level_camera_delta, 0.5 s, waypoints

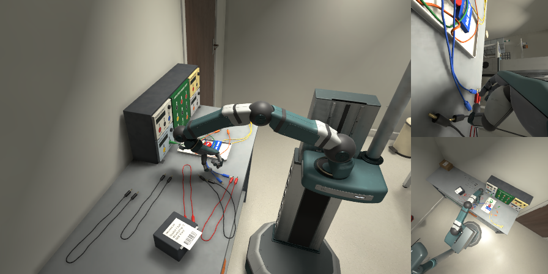R 46 812 868, 27 80 -54, 89 0 45, 12, tips 18 28 106, 17 65 108, 6 44 74. Base. Camera 857, 0 58 81, 100 0 0

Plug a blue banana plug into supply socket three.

R499518501501501501501t500500500i500500500m500500500 B500500500
